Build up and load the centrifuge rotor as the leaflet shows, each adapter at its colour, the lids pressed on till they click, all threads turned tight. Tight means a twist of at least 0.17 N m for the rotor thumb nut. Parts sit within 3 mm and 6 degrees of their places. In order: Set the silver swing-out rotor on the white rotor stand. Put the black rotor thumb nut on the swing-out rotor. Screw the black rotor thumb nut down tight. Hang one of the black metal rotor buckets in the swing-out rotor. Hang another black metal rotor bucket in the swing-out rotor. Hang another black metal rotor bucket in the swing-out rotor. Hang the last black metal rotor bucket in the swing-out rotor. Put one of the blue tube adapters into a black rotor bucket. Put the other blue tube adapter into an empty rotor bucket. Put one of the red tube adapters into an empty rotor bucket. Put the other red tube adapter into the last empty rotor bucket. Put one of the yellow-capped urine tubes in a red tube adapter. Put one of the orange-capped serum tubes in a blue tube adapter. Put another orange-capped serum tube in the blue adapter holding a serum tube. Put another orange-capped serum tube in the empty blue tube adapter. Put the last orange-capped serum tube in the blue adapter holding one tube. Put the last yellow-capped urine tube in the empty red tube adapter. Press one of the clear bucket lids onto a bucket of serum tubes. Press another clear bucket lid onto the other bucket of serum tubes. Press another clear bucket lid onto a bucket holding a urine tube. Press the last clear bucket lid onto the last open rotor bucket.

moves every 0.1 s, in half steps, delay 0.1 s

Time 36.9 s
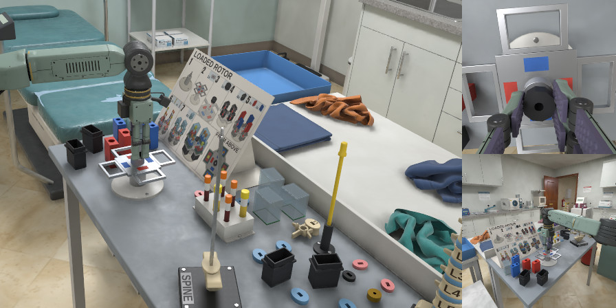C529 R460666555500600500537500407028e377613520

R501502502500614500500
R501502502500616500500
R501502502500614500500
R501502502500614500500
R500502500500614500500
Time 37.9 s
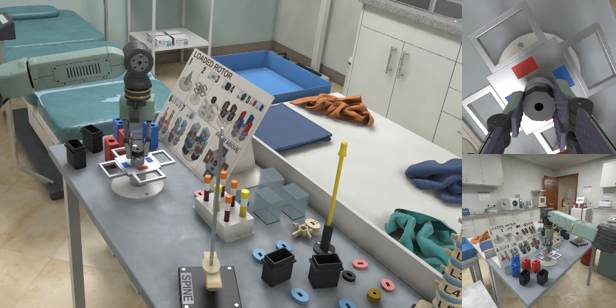C529 R461666555500600500400500506028e378619522

R500502500500614500500
R500502500500608500500
R500502500500572500500
R500502500500528500500
hold
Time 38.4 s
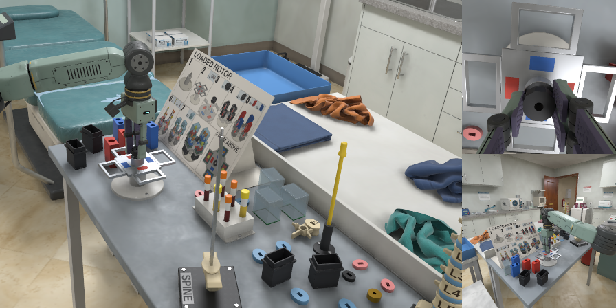C529 R461666555500600500441500581028e378621522

hold
R498502501500498500510
R498502501500490500500
R500502500500452500500
R502500499500412500500e500500500
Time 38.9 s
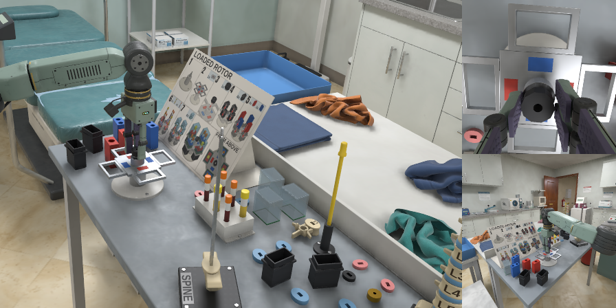C529 R460667555500600500439500579036e378621522

R502498499500390500500
R500498500500388500500
R500500500502384499500
R500500500502386499500
R500500500500386500500
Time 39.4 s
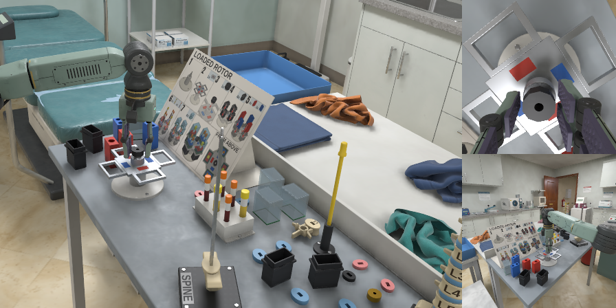C529 R461667555500600500400500495038e378620522

R499500503500386500500
R501500502500386500500
R500500500499386498500
R499498498499388498500
R498500501500386500500
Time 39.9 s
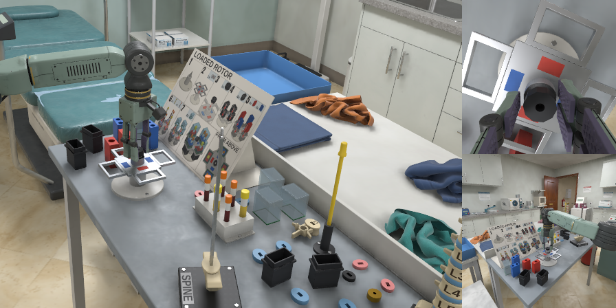C529 R461667555500600500451500413038e378617521

R500500500500386500500e502492499
R500500500500384500500
R500500500500384500500
R500500500500384500500
R500500500500386500500
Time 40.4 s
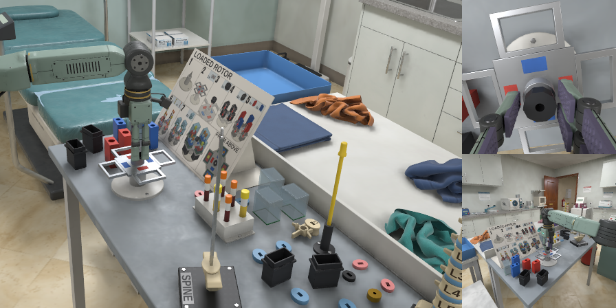C529 R460666555500600500547500412038e377614521

R500500500500384500500
R500498500500384500500
R500500500500388500500
R500500500500384500500
R500500500500386500500
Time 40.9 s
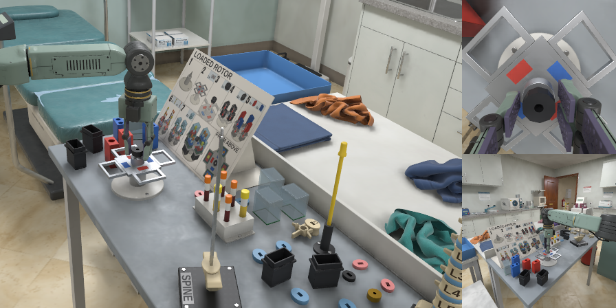C529 R461666555500600500600500493038e378609519

R500500500500388500500e500486496
R500500500500386500500
R500500500500384500500
R500500500500384500500
R500500500500386500500
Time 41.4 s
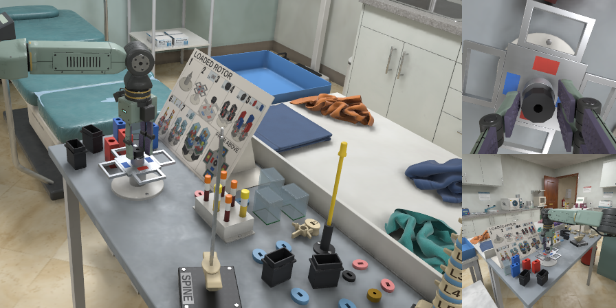C529 R461666555500600500559500581038e378604518

R500500500500394500479
R500498500500432500500
R500500500500482500500
R500500500500542500500
R501500502500588500500
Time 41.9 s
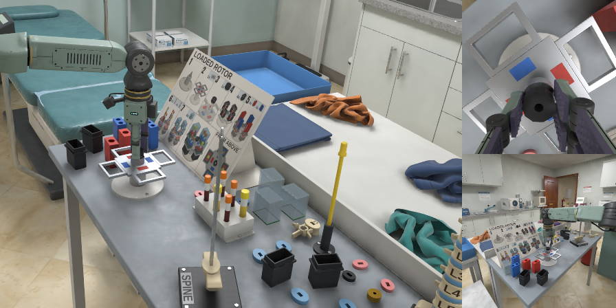C529 R460666555500600500508500600029e379599517

R501500502500610500500
R501500502502616499500
R501500502500616500500e492530507
R501500502500614500500
R500500500499614498500
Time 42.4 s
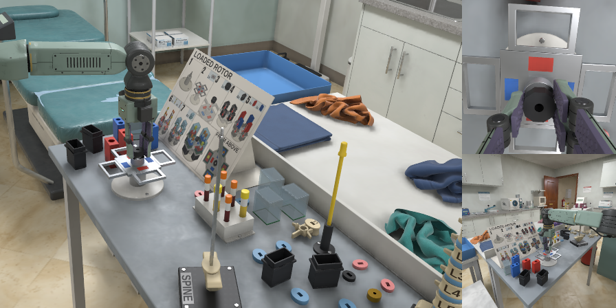C529 R460667555499600500586501551028e378605518

R500500500499616498500
R500500500500614500500
R500500500500616500500
R500500500500614500500
R500500500500614500500
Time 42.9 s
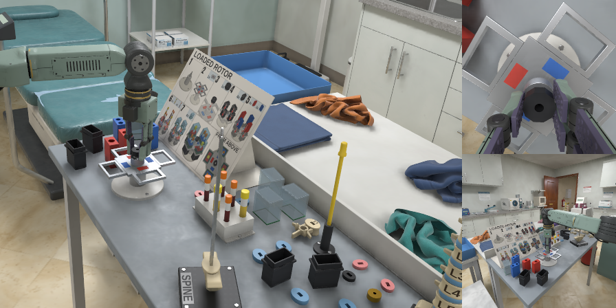C529 R461667555500600500589500454028e378610520

R500500500500614500500
R500500500500616500500
R500500500500616500500
R500500500500616500500
R498500501500614500500
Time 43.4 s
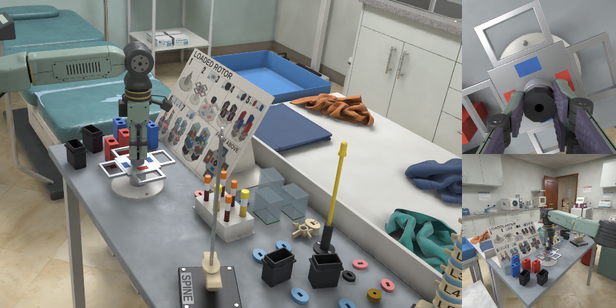C529 R461667555500600500508500400028e377614521

R498500501500614500500
R498500501500612500500
R498500501500616500500
R498500501500616500500
R498500501500616500500
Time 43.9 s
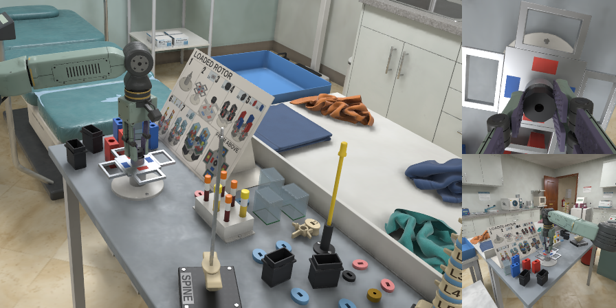C529 R461667555500600500420500440028e377617521

R499500503500614500500
R499500503500616500500
R499500503500616500500
R499500503500614500500
R501500502500614500500
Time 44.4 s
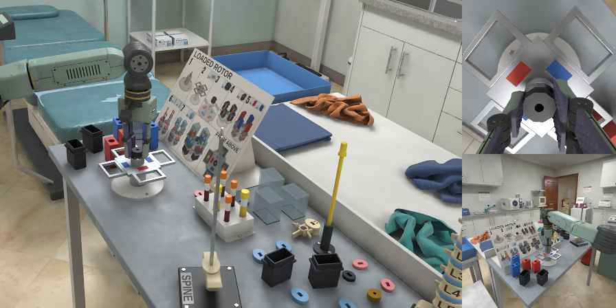C529 R461667555500600500406500535028e378620522

R501500502500608500500
R501500502500572500500
R500500500500476500500
hold
hold
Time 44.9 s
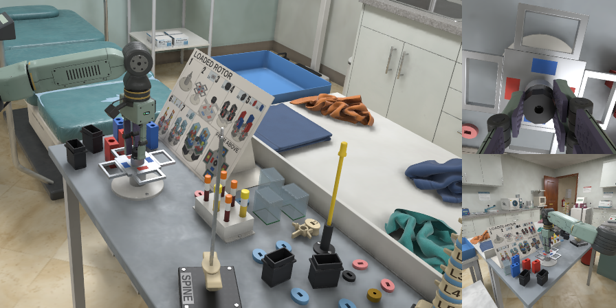C529 R460667555500600499428500570028e378621522

hold
hold
R503500501500496500513
hold
hold
hold
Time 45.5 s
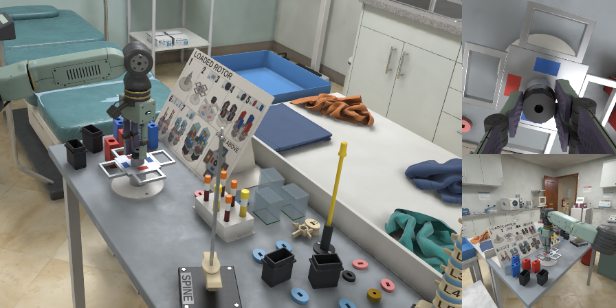C529 R460667555500600499426500568036e378621522

hold
R500500500
R500498500
R500486500
R498470501500496500515
R494456502500488500500
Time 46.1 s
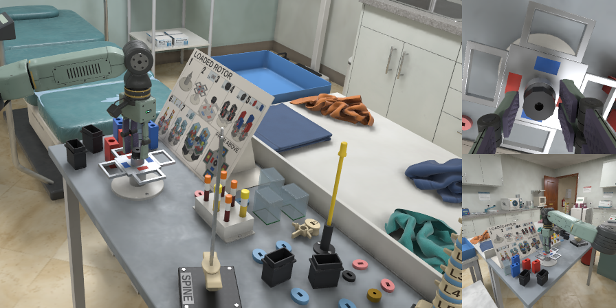C529 R460665555500600499426501567041e378620522

R487454505500476500500e494456491
R475464512500468500500e481450486
R462478517500462500500
R454494520500462500500
R454502520500462500500
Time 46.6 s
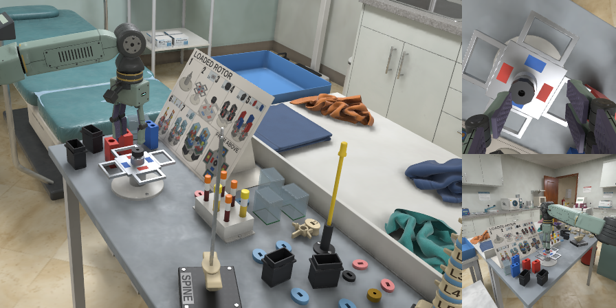C529 R454656557500600499412501547056e375611519

R453506523501462502500
R454510520501462502500
R454512520500460500500
R454512520500460500500
R453512523500462500500
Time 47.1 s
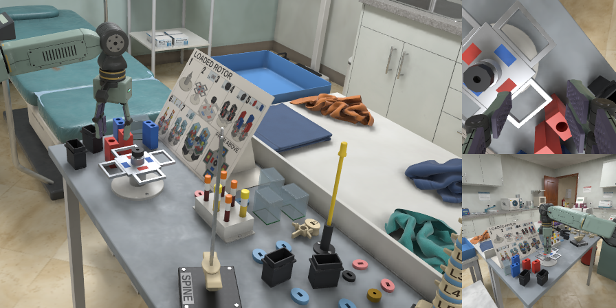C529 R443658563500600500401500514056e367612517

R455512522500462500500
R454512520500462500500
R454512520500462500500
R454512520500462500500
R452512521501460502500
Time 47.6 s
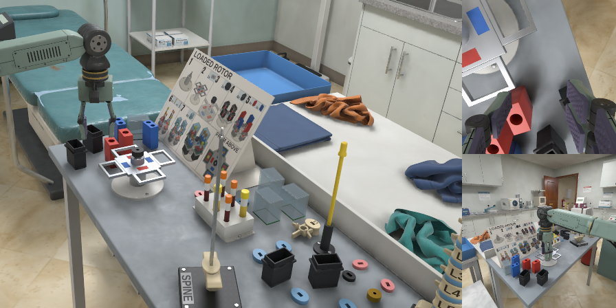C529 R431662568500600500402500481056e361612514

R454512520501462502500
R454512520502462499500
R457512522502462499500
R458510519500464500500
R467508515500472500500
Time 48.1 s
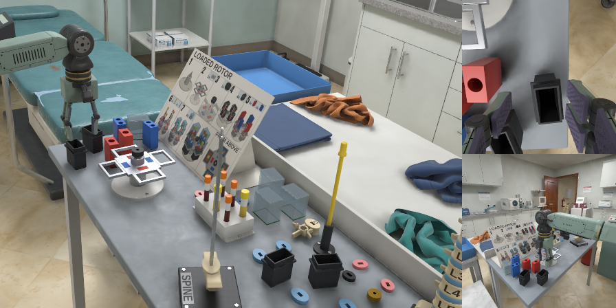C529 R419665574500600500414500448056e355613511

R478506509500482500500
R489504504
hold
R501500502500500500500
hold
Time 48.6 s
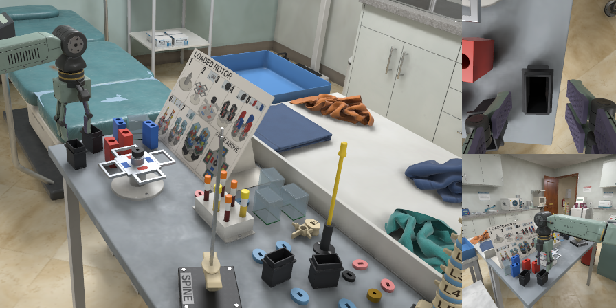C529 R415666575500600500421500439056e353614510

hold
R497508503
R496520506
R496534510
R496544510501500502485
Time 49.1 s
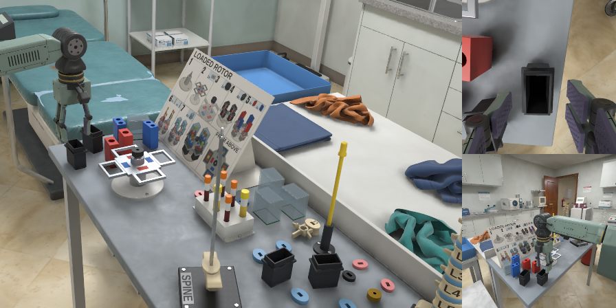C529 R415668576500600500421500439056e353615510

R496540506
R498530501
R500514500
hold
hold
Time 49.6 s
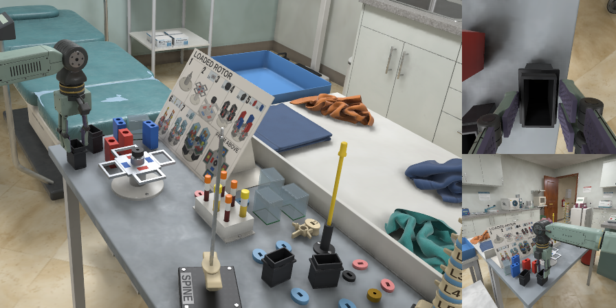C529 R414676577500600500421500439041e353618511

R500500500500500500487
hold
hold
hold
hold
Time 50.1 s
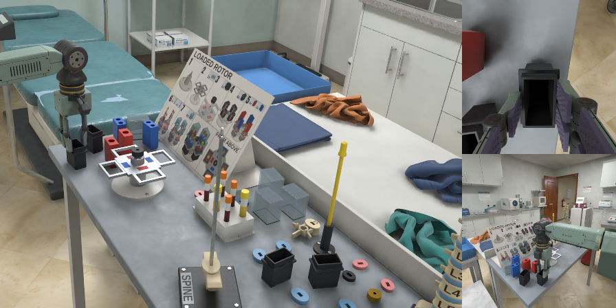C529 R414676577500600500421500439033e353619511

hold
R500500500500500500492
hold
hold
hold
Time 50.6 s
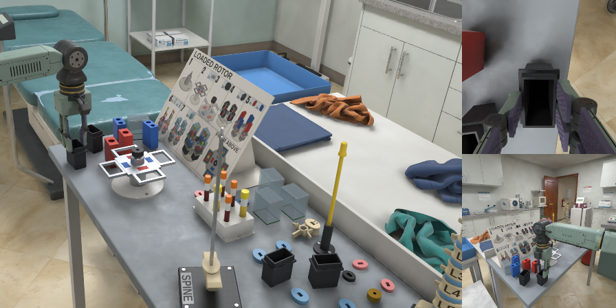C529 R414676577500600500421500439033e353619511

R500486500
R502468499500502500500
R508438493
R520416481500504500500
R540416460500504500500
R560430439499504498500
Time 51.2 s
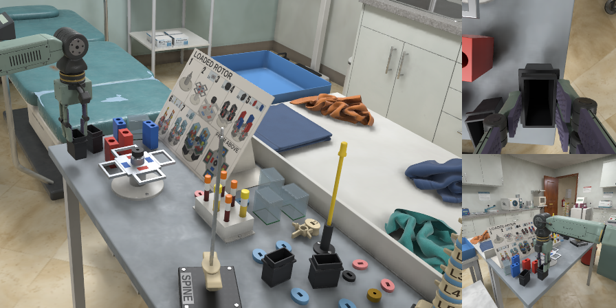C529 R416665576500600501420500440033e354613510

R569452429500504500500
R569466429498504501500
R566478433497504499500
R562486439497504499500
R563492436
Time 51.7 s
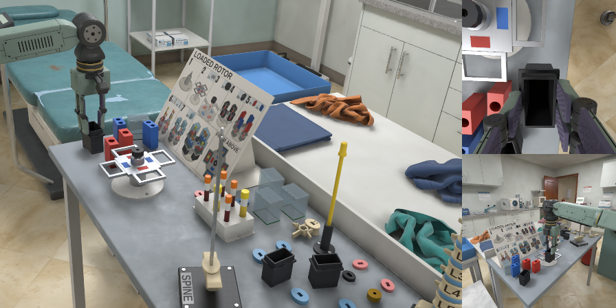C529 R432653559500600500418500443033e358606510

R566498433500504500500
R550508448
R529514471
R511512489
hold
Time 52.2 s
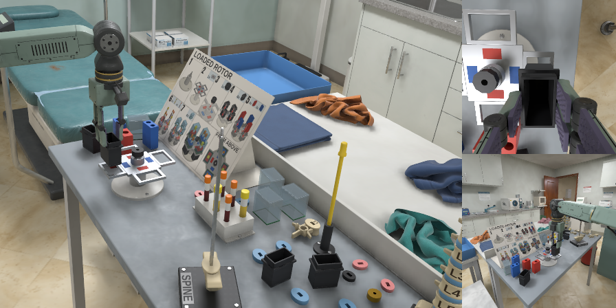C529 R445653546500600501416500445033e362604512

hold
hold
R501508502500502500500
R500514500
R500522500
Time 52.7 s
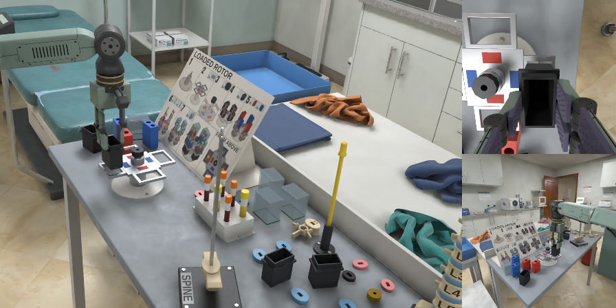C529 R446655545500600500416500446033e362605513

R500524500
R500532500
R500538500
R500546500
R500546500
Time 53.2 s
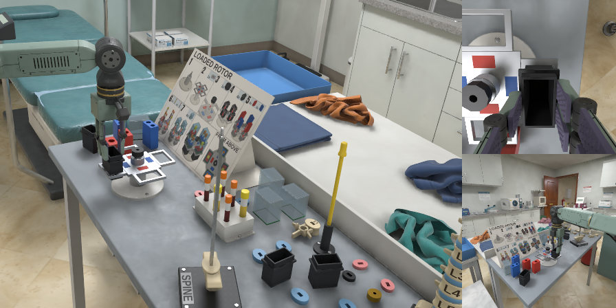C529 R446663545500600500416500446033e362608513

R498540501
R500524500
R500512500
hold
R500502500500502500500
